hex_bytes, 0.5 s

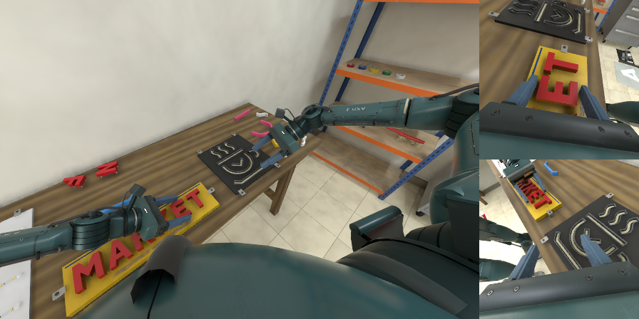R 71 388 396, -77 61 -22, -27 0 96, 77. L -189 469 242, 61 58 54, 66 1 -75, 77. Base. Head -20 46. Camera 506, 0 72 70, 100 0 0

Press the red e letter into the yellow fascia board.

8008008008008008004CE9977F26B68008008004D0800800800800800
